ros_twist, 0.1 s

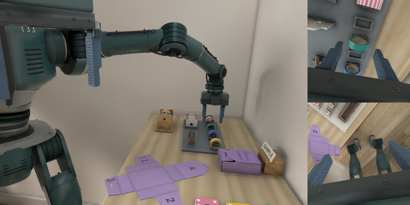R 443 -1 1131, 0 0 -100, 0 -100 0, 110. L 302 690 868, 0 0 -100, 80 60 0, 59. Base. Camera 748 -107 1186, -69 67 -27, 70 72 2

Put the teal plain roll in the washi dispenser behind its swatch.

right_twist: {linear: {x: 0.000, y: 0.000, z: 0.000}, angular: {x: 0.00, y: 0.00, z: 0.00}}
right_gripper: {position: 0.110}
left_twist: {linear: {x: 0.000, y: 0.003, z: -0.092}, angular: {x: 0.00, y: 0.00, z: 0.00}}
left_gripper: {position: 0.059}
cmd_vel: {linear: {x: 0.000, y: 0.000}, angular: {z: 0.00}}
